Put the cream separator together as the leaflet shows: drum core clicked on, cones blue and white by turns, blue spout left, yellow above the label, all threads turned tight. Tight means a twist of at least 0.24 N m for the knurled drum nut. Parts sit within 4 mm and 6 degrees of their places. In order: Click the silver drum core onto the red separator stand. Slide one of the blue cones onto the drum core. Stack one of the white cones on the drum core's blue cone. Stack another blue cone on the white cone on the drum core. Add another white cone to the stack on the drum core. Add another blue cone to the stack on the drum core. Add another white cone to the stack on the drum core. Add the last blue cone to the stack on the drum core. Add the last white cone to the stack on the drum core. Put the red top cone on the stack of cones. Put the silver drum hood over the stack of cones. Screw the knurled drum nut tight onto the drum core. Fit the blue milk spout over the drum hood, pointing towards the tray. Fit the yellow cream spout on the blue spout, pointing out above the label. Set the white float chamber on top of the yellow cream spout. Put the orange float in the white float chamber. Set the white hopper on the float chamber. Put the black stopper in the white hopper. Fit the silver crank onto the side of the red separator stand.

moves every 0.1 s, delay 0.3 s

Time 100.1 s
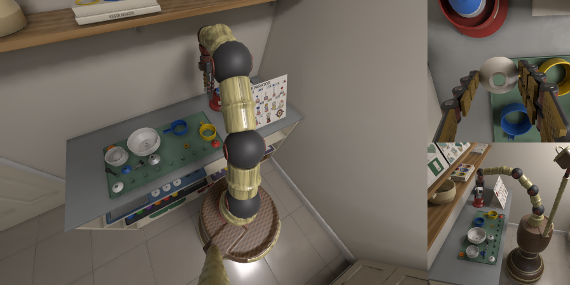C558 R495649450500600499544499410056e514559349

R525503528
R515507516
R506512507
R501514501
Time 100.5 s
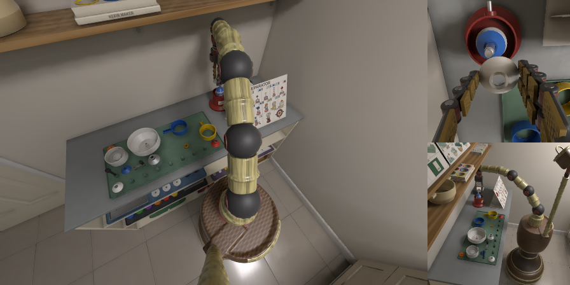C558 R510648467499600499544499410056e519572363

R500514499
R500509498
hold
hold
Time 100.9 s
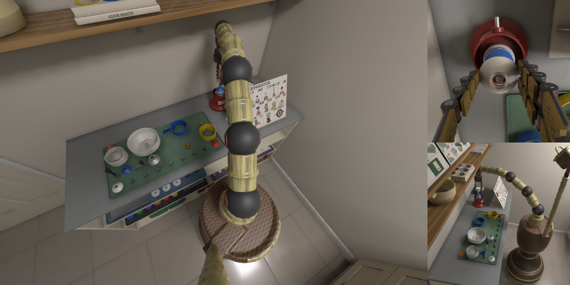C558 R514654472500600500544500410056e521577367

hold
R499497498
R499497497
hold
